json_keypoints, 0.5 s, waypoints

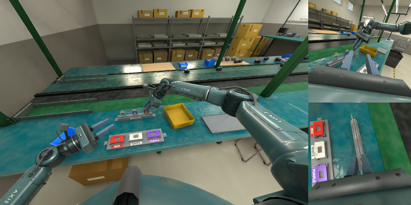R 591 -52 91, 15 55 -82, 99 -2 16, 13. L 442 136 153, 55 -83 -1, -83 -55 0, 37. Base. Head -10 40. Camera 113 -15 532, 75 -14 -64, -18 -98 0
{"right": {"points": [573.5, -117.3, 190.1, 574.7, -51.4, 88.5, 607.3, -52.1, 93.8]}, "left": {"points": [376.0, 235.6, 154.4, 418.9, 120.1, 153.2, 466.0, 151.4, 153.3]}, "base": [0.0, 0.0, 0.000], "head": [-0.181, 0.699]}

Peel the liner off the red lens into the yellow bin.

{"right": {"points": [572.6, -117.0, 190.4, 578.8, -51.3, 89.5, 602.5, -52.0, 93.3]}, "left": {"points": [376.0, 235.6, 154.3, 418.9, 120.1, 153.1, 466.0, 151.4, 153.2]}, "base": [-0.2, -0.2, 0.000]}
